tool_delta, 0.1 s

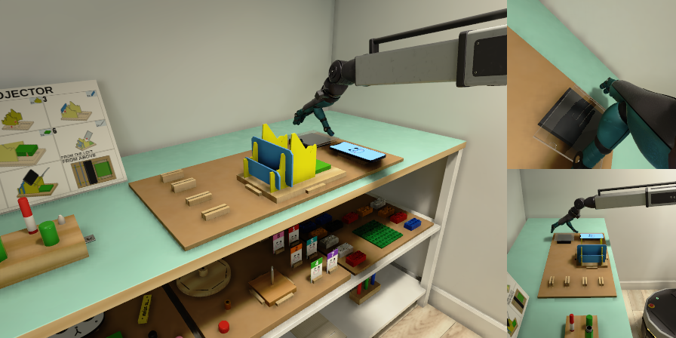R 192 333 1090, 4 100 1, -59 2 81, 93, tips 15 -36 106, 21 130 100, 4 130 105, -12 131 101, -32 123 78. Base. Camera 1147, -1 39 92, 100 3 0

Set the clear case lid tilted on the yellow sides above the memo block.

R500500501t500501499i500497502m500498502r500496503l501498503
